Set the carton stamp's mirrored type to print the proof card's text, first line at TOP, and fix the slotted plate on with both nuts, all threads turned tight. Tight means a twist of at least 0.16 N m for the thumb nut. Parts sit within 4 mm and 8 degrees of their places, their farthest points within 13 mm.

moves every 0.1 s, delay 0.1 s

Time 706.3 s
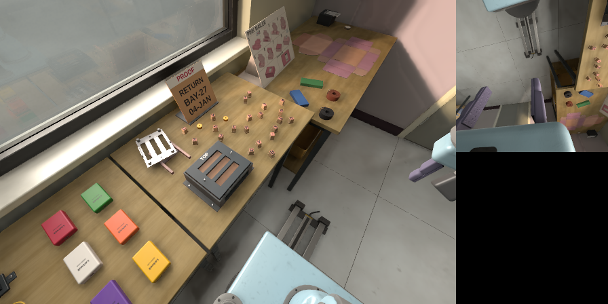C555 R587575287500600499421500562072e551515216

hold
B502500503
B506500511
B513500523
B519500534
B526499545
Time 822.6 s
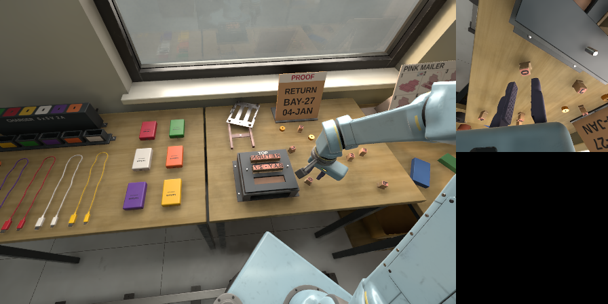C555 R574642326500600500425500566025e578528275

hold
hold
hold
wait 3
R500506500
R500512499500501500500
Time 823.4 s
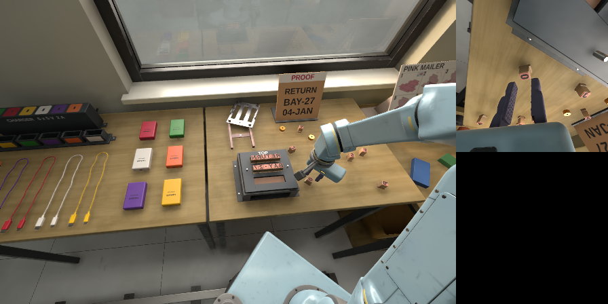C555 R574644326500600500425500566025e578529277

R501515499
R501515500
R500514501
R500510500500500500491
R501505498
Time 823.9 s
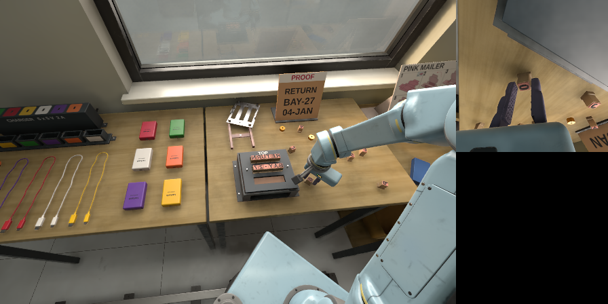C555 R574652326500600500426500567025e579532282

R501502498
R501501499500500500494
hold
hold
hold
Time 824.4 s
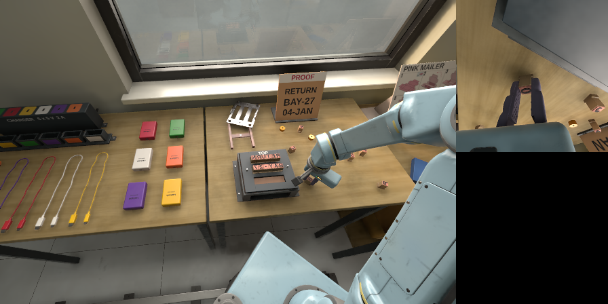C555 R574653326500600500426500567018e579533283

R500496500
R500488500
R500475500
R499465500
R495458500500504500500
R489456499500509500500
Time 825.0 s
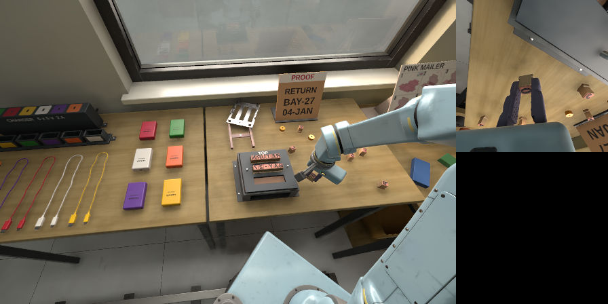C555 R574643326500600500426500567018e578528276

R477464497500518500500
R467477496500526500500
R461490496500531500500
R460497495500532500500
R466500496500527501500
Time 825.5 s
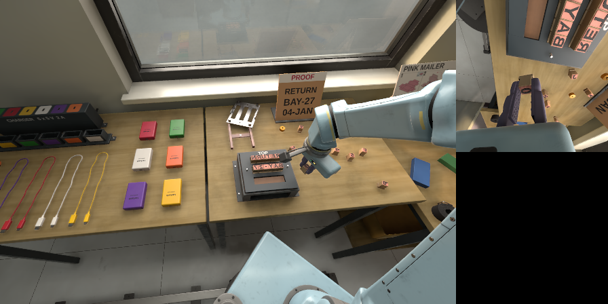C555 R561627324501600500456500590018e567521264

R473501497500522501500
R483505498500514500500
R492507499500507500500
R498505499
hold
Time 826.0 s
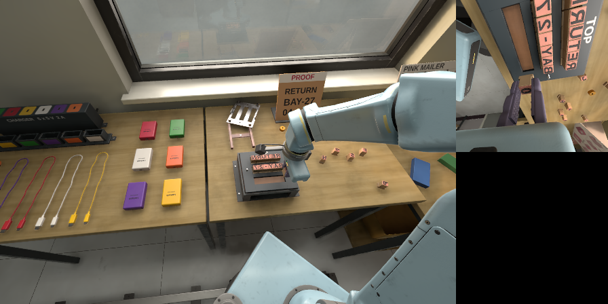C555 R548629322501600500489500599018e561521265

R500501500
hold
hold
R500500500500501500500
hold
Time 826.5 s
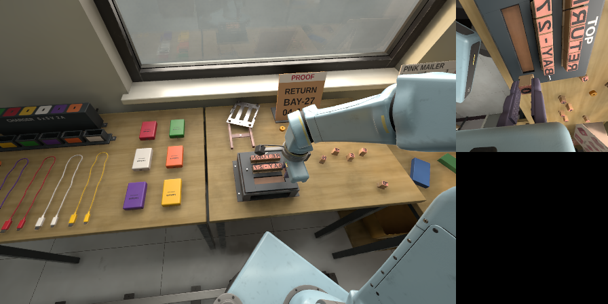C555 R548629322501600500490500599018e561521266

hold
R498503500
R497506500499500500500
R497509500
R499511500
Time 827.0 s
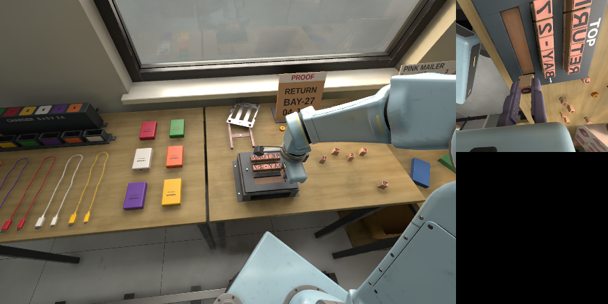C555 R547632322501600499491501600018e560522268

R500512499
R500511500e504504508
R500509500
R500506500
R501504500
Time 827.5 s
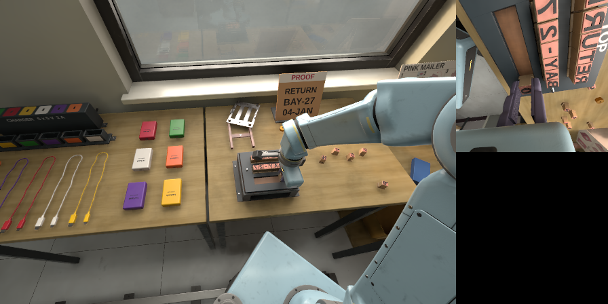C555 R547637322501600499491501600018e561524271

R503503500
R502503500
R500502500
R499501500
hold
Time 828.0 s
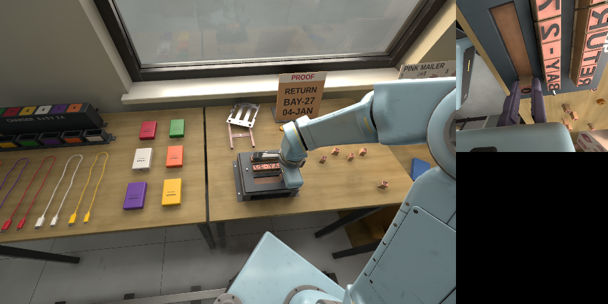C555 R548638322501600499490501600018e561525273

hold
R500500500500500500510
R500500500500500500507
hold
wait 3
R500499500
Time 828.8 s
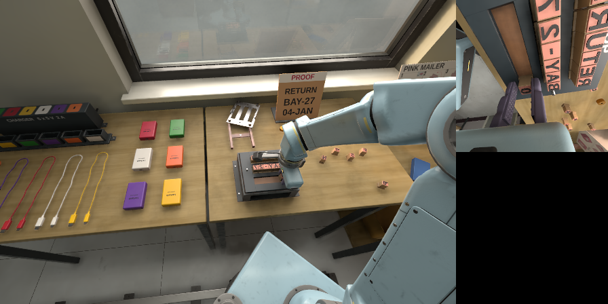C555 R548638322501600499490501600025e561525273

R500498501
R500492501
R501487501
R506483504500497500500
R514483509500492500500
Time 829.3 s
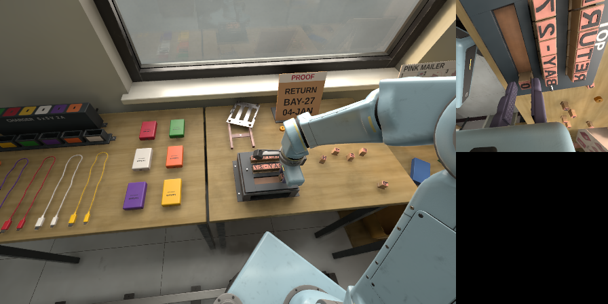C555 R548635322501600499491501600025e562524270

R526489515500486500500
R537497521500481500500
R546501527500477500500
R552501530500473500500
R554500531500471500500
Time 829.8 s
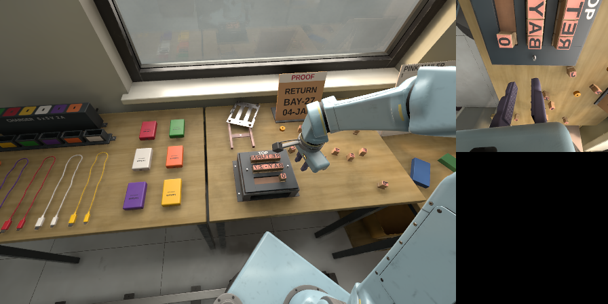C555 R564630332500600499462501593025e570525272

R554501532500471500500
R554501532501471500500
R553501531501472500500
R549505528500474499500
R544512526500477499500
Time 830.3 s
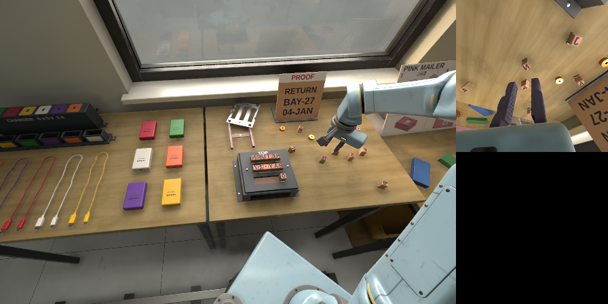C555 R596630351500600500417500556025e592538284

R530522519501483500500
R518530511501490500500e520522514
R508527505500495499500
R502519502
R498509500
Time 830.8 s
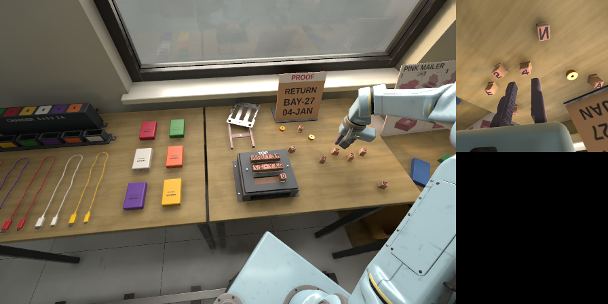C555 R608642358500600500407500536025e601548290

hold
R500500500
hold
hold
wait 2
R501506500500501500500
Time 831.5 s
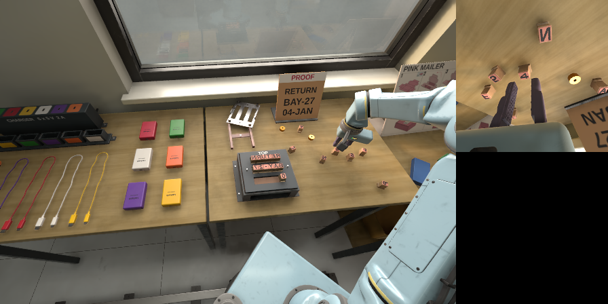C555 R608644358500600500407500536025e601548291

R502511499
R501515499
R500516500
R500514500
R500509500500500500491
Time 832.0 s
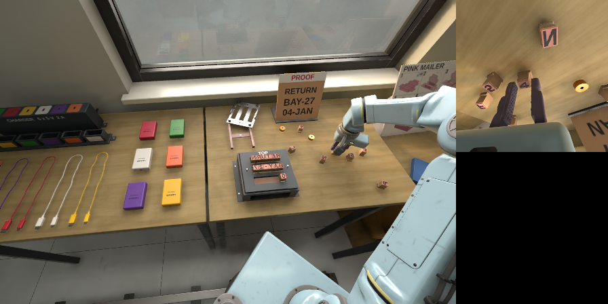C555 R608651358500600500407500537025e602552293

R501505499
R502503499
R502502499500500500494
hold
hold
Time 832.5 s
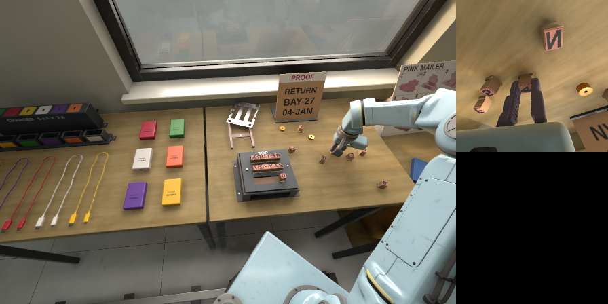C555 R609652358500600500407500537018e602552294

R500495500
R500486499
R497470497500497500500
R492458495500493500500
R480454489500483500500
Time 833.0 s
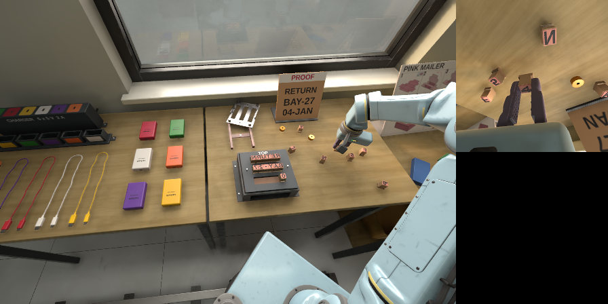C555 R608643357500600500406500534018e601549291

R469458482500473500500
R462469477500465500500
R458484474499462501500
R456494473499461501500e493485481
R455498472499460500500
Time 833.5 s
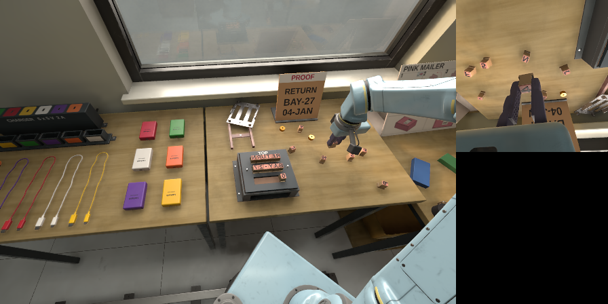C555 R589627346500600500403500476018e594535278

R456499473500460500500
R455500474500460501500
R455500473500460501500
R455500472500460501500
R456500473499461500500
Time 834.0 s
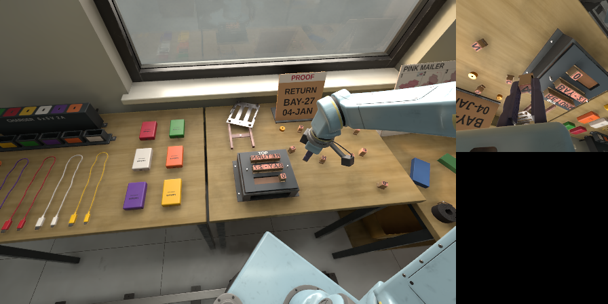C555 R565627330500600500446500416018e588528270

R457500474499462500500
R462500478500467501500
R471500482500474501500e498499499
R482504488500483501500
R490508494500491501500
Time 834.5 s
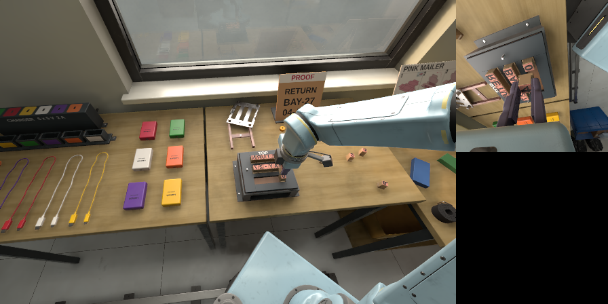C555 R545627318500600499505499400018e584526268

hold
R499502500
hold
hold
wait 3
R501503500500499499500
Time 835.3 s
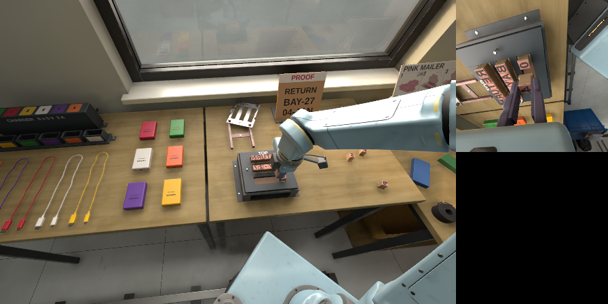C555 R544629317500600499509499400018e584526269

R501506499501499499500
R501509499
R501511500
R500512500
R500511500
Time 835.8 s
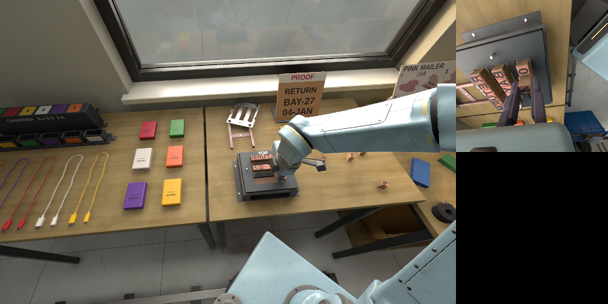C555 R544634317500600500510500401018e584528272

R500508500
R501506500
R502505500500500499500
R503504500
R502503500
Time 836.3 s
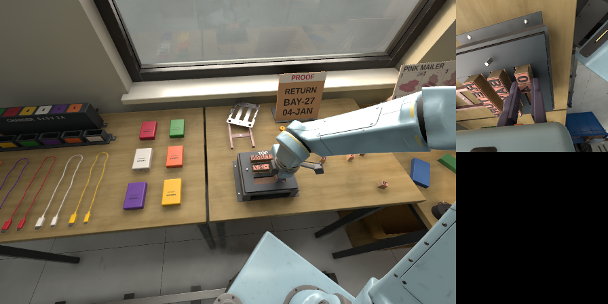C555 R545638317501600500510500400018e584529275

hold
R500501500
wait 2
R500500500500500500510
R500500500500500500507
hold
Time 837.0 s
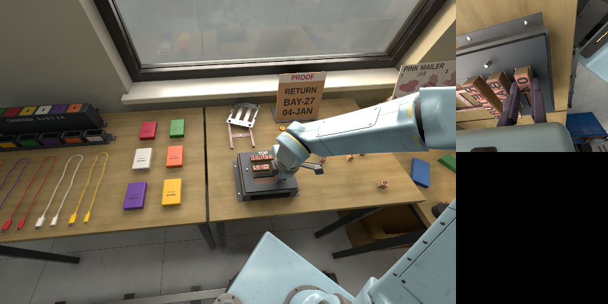C555 R545638317501600500510500400018e584529275

hold
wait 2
R500499499
R501498498
R501492499
R501486501
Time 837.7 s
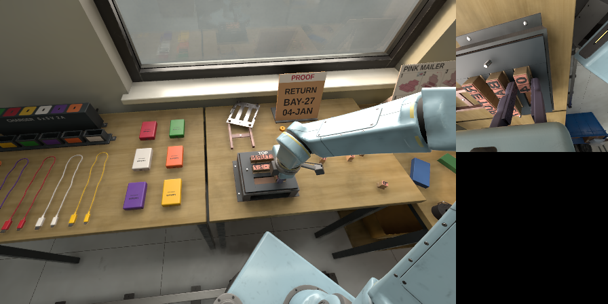C555 R545637317501600500510500400025e584529275

R506483505500501500500
R516484510500503500500
R529491519500505500500
R540497527500506500500
R548501532500507500500
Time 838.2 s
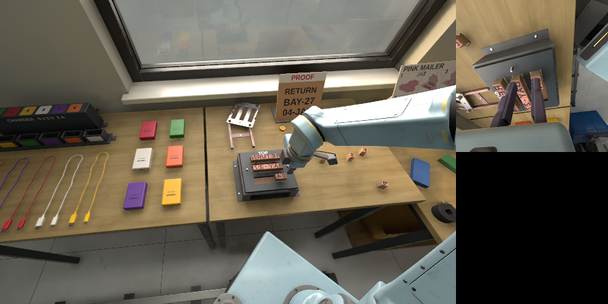C555 R554630323501600500505500400025e587527270

R552501534500508500500
R554500535500508500500e528518510
R554500535500508500500
R554501536500509500500
R552501536501508500500
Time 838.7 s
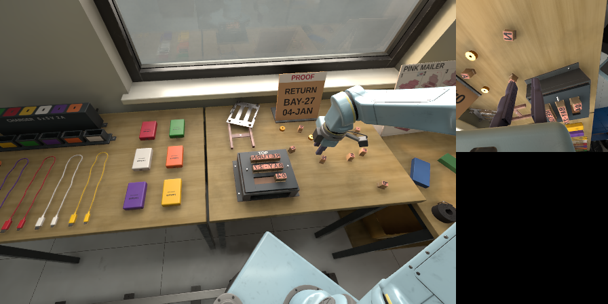C555 R583630342500600500489500401025e600536275

R553501535501508499500
R553500535500508499500
R552500535500508500500
R552501535500508500500
R550501534500508499500
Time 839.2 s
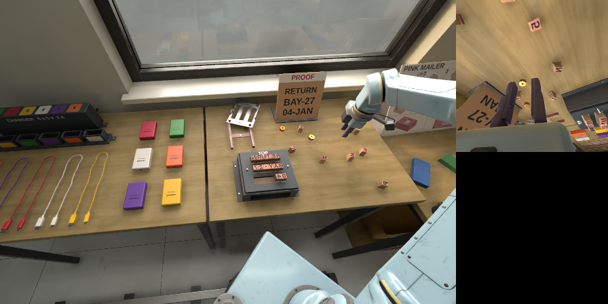C555 R611630361500600500474500403025e610549284

R548501534500508499500
R542503529501506500500
R537505525501505500500
R532510522500505499500
R524521518500504499500
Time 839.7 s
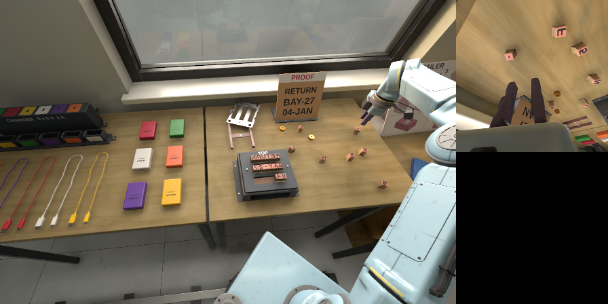C555 R635632377500600500462500407025e614568298

R517530512500503500500
R509527506
R502518502
R499508500
R500502500
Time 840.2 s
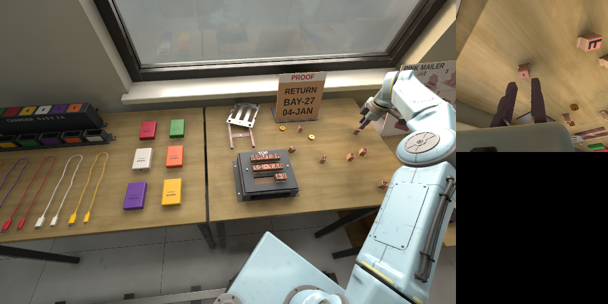C555 R641644382500600500459500409025e615583306

hold
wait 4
R501506501500501500500
R502511502
R501515501500501500500
R500516500e506508499
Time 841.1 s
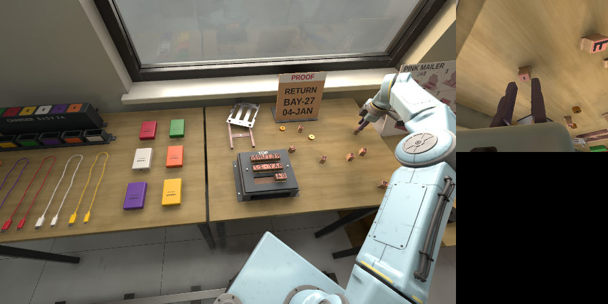C555 R642647382500600500458500409025e615585306

R500514500
R501510500500500500491
R501505501
R501502502
R501501502500500500494
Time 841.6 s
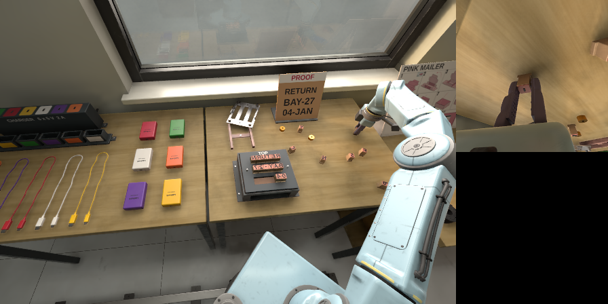C555 R642652383500600500457500410018e616589307

hold
R500501500
hold
hold
R500494500
R499485499
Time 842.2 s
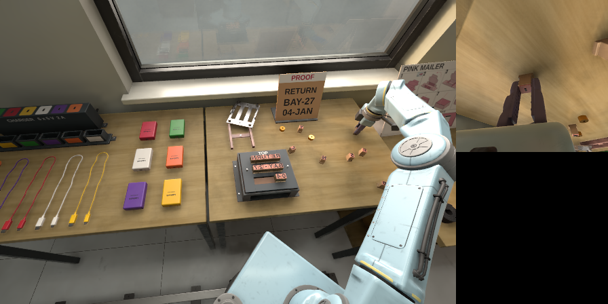C555 R642652383500600500457500410018e616589307

R496469498
R492458495500499500500
R481456488500497500500
R471460481500495500500
R465471477500494500500
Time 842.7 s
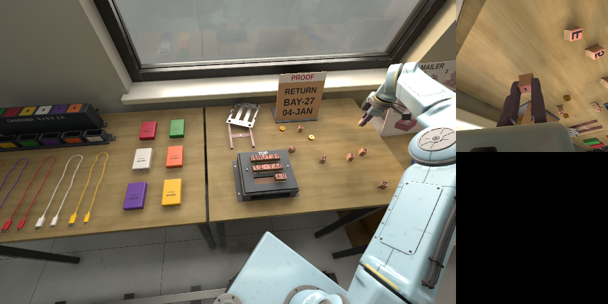C555 R636634379500600500460500408018e614576303

R461484475500494500500
R458493473500494500500e496465473
R451496469500493501500
R446498466500492501500
R445500466500492500500
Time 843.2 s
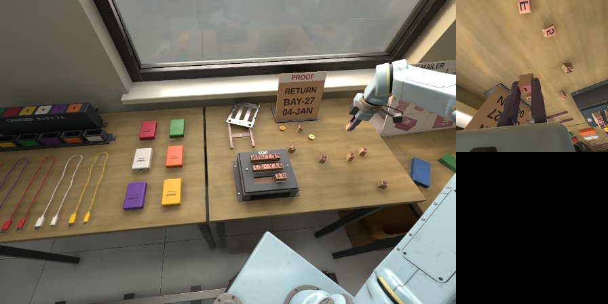C555 R613627364500600501472501404018e611553287

R444500465499492500500
R446500465499492501500
R445500465500491501500e483478483
R446500466500492500500e482480485
R445499465500492500500
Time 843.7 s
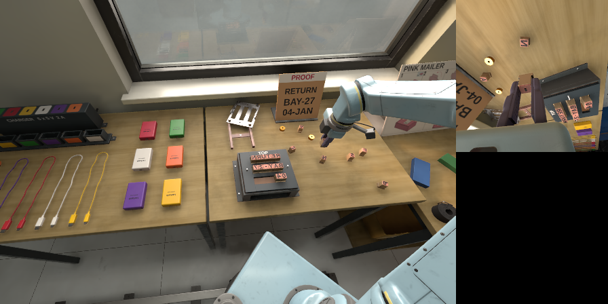C555 R583627344501600501488501401018e601538276

R444499465499492500500
R444500465499492501500
R446500466500492501500
R449500467500492500500
R456500472499493500500
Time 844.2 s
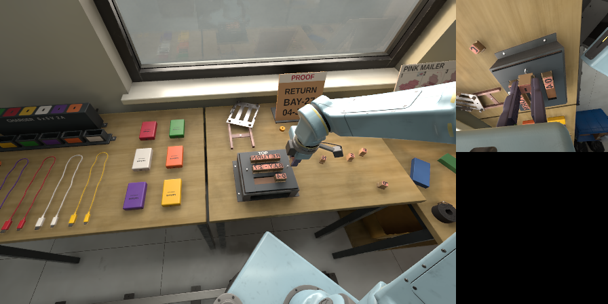C555 R553627325501600501503501400018e588528270

R465501479499495500500
R480505488500497501500
R490507494500498501500
R497505498
hold
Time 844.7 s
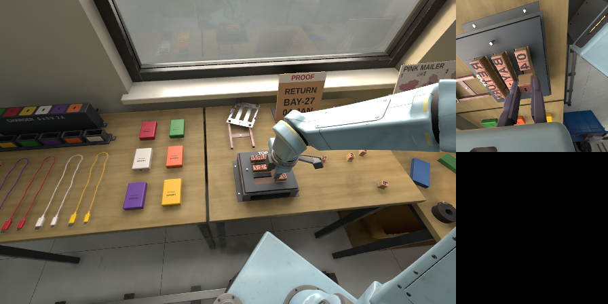C555 R540629317501600500510500401018e580526269

hold
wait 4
R500503501
R500507501500500499500
R500510501
R500512500
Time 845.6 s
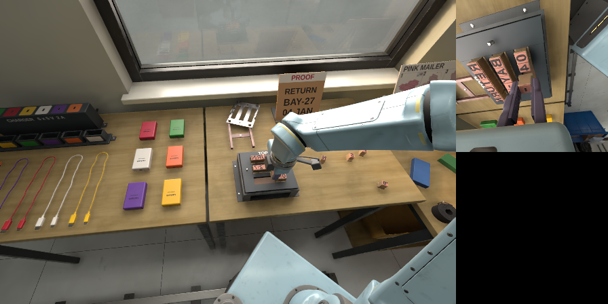C555 R540631317502600500510500401018e580526271

R500512499
R500511500
R500508500e504505508
R500506500e504505506
R502504500e502503503
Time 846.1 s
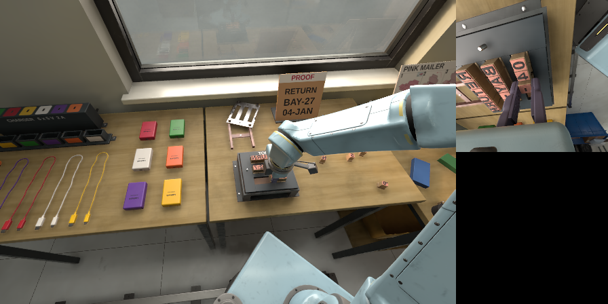C555 R540637317502600500510500401018e581529276

R502503500e501501501
R502503500e500501501
R501502500
R500501500
hold
hold
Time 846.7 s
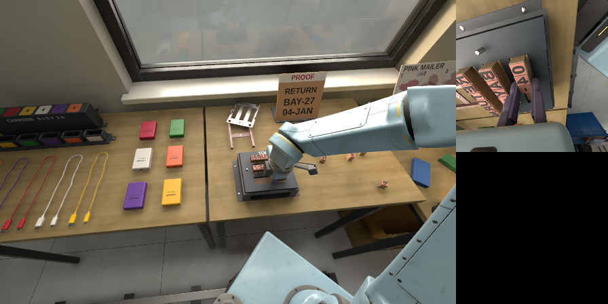C555 R541638317502600500510500401018e581530277

R500501500500500500510
R500501500500500500507
hold
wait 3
R500499500
R500497499
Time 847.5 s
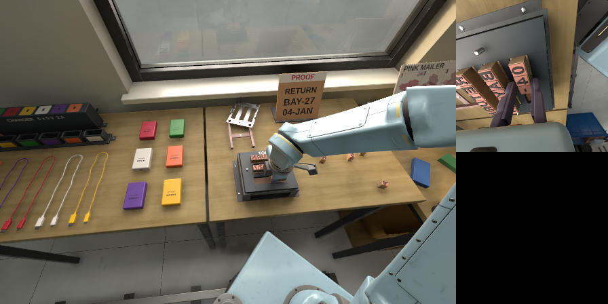C555 R541638317502600500510500401025e581530277

R501492499
R501487500500501500500
R503483505500505500500
R507483513500511500500
R514490523500520500500
